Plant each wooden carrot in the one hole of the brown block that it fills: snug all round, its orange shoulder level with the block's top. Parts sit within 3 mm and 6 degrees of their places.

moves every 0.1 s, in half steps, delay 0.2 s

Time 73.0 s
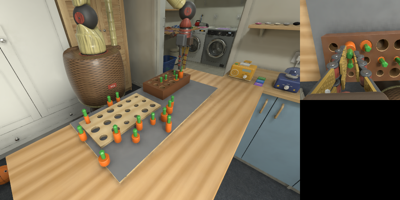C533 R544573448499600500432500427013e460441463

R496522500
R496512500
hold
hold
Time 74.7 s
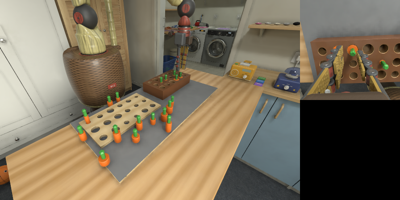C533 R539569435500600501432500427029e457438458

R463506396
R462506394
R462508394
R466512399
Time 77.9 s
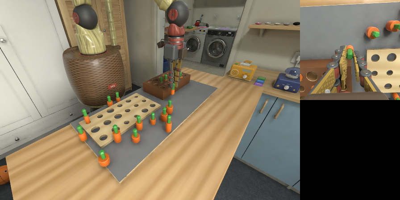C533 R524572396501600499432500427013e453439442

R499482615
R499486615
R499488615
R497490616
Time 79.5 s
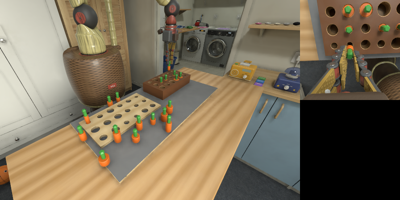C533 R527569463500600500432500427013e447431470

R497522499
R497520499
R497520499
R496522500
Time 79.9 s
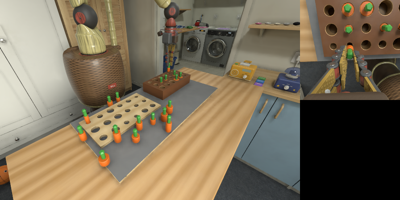C533 R527572464499600500432500427013e449432470

R498526501
R498528501500500500516
R497522499
R497512499
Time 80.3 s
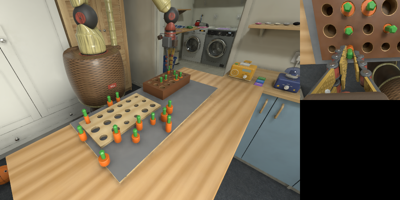C533 R527578464500600500432500427013e452435469

hold
hold
hold
hold
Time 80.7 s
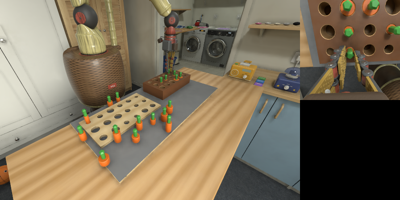C533 R527582463499600500432499427021e454436469

hold
hold
R497480499
R497460499
R497432495
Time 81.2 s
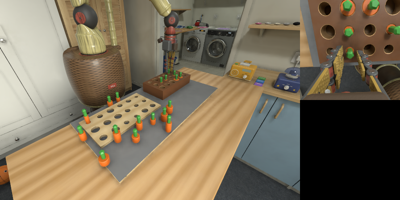C533 R527582463499600500432499427029e454436469

R494418485
R495430464
R493462441
R492488416
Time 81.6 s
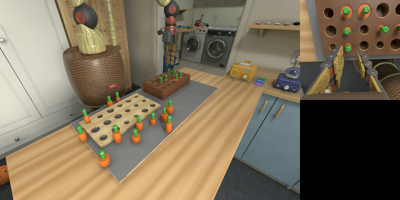C533 R527568461500600500432500427029e448430469

R492502400
R488506391
R487504389
R490504390
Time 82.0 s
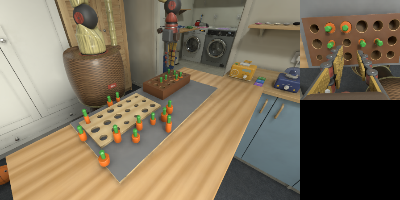C533 R525566443499600501432500427029e446429464

R490504390
R490506390
R490506390
R488506391
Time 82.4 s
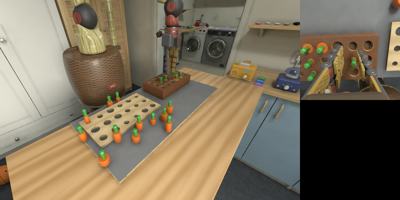C533 R523568420499600501432501427029e449431454

R489504388
R489504388
R488506391
R491510398
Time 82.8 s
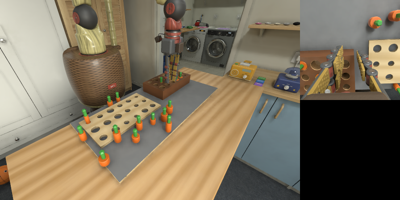C533 R520570397499600501432501427029e451434444

R492516412
R494522443
R496524477
R498516497
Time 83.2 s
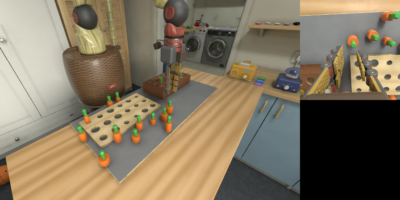C533 R519572379499600501432501427029e454439432

hold
hold
R496496500
R496500500
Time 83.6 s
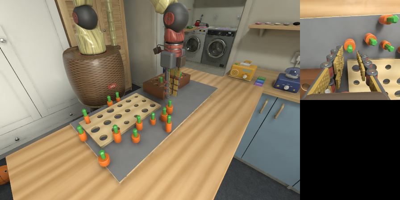C533 R518576376499600500432500427029e455442430

R497510502
R499522503
R498532501
R498536501499500498471
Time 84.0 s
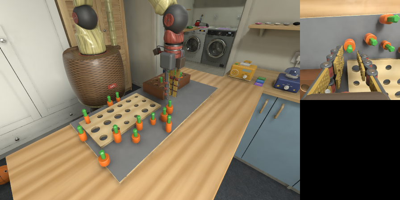C533 R518577376499600500432500427029e455442430

R497530499
R497522499
R497508499
hold
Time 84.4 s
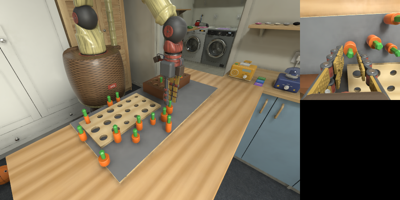C533 R518585376500600500432500427029e458446428

Re500520500
hold
hold
hold
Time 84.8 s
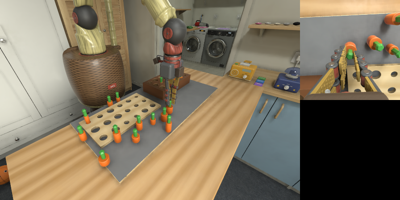C533 R518586376500600500432500427014e458447428

R498484501
R498464504
R492438514e485474518
R488422531e475464529
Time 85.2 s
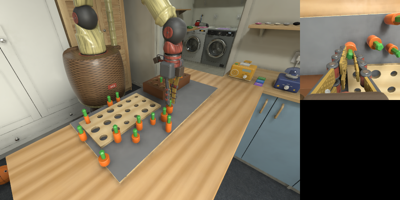C533 R518585376500600500432500427013e457447428

R483420554e469458542
R477432574
R473450588
R472460594
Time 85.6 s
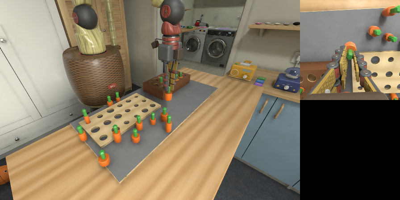C533 R517572382501600499432500427013e451438436

R470470597
R471474599
R470476602
R470478602
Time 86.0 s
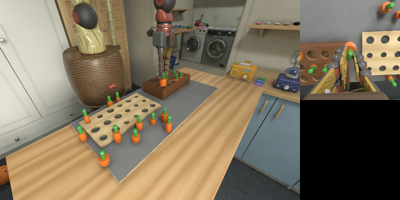C533 R511562404500600499432499427013e442430449

R470486602
R471494599
R473514588e480500526
R478530572
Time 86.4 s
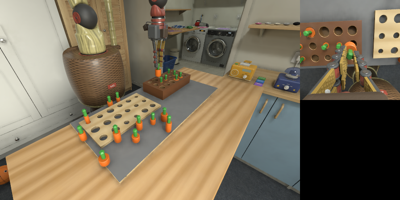C533 R506559426500600498432499427013e433424460

R486536543
R494528517503500501500
R498516504
hold
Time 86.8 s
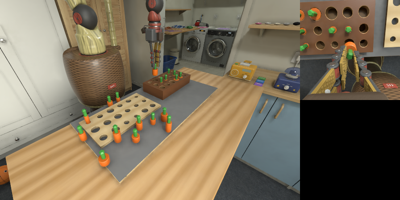C533 R503565438500600499432499427013e430424464

R496496500
hold
R497498499
R499506498
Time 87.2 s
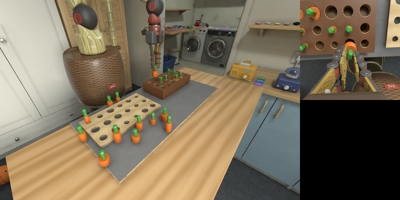C533 R503567438500600500432500427013e431425464

R497516499
R498518501
R498516501
R497518502
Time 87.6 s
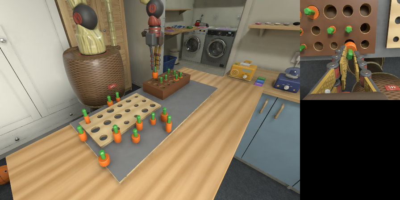C533 R503569438499600500432500427013e433426463

R496522500
R496524500
R497526499
R497528502
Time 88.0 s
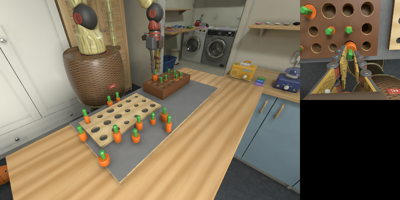C533 R503574438499600500432500427013e435428463

R497526502500500500516
R497518502
R496510500
hold
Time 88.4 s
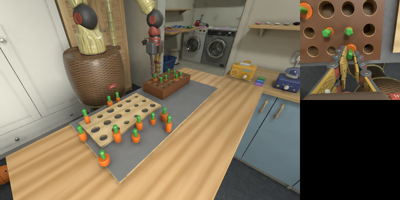C533 R503580438499600500432499427013e439430461

R497498499
hold
hold
hold
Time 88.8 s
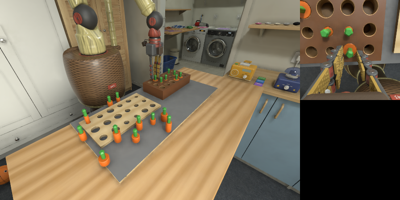C533 R503581439499600500432500427029e440431461

hold
R497482499
R497464499
R499440491
R498430478
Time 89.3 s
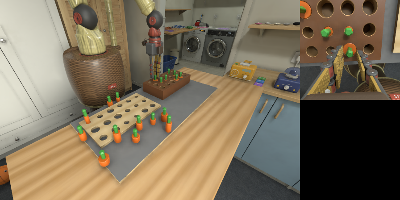C533 R503579438499600500432500427029e439431461

R504448451
R506476429
R510496408
R513502397
